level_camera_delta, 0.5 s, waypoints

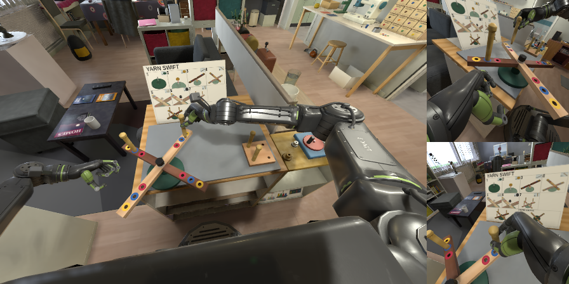R -123 422 416, -70 70 -10, -15 -1 99, 4, tips 17 34 124, 15 62 125, 7 45 63, -10 43 56, -22 42 51. L -401 548 221, 70 64 -32, -42 0 -91, 29, tips 16 -16 107, 16 -77 107, 6 -43 74, -10 -40 66, -21 -39 59. Head -9 53. Camera 624, 0 80 60, 100 0 0

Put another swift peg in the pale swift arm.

R477504495500500500496t502515495i502485495m500500500r500500500l500500500 L501500500500500500501t500500500i500500500m500500500r500501500l500500500
